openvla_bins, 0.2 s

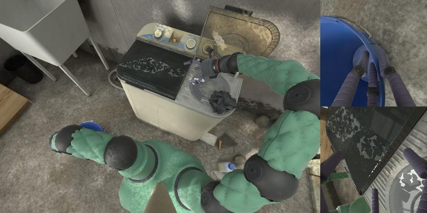R 161 -192 784, -69 -1 72, 65 -43 62, 102. L -487 277 1204, -1 -19 98, 99 14 4, 19. Camera 1459, 0 -42 -91

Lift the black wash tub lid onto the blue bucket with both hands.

128 128 128 128 128 128 255 133 130 129 128 128 127 148
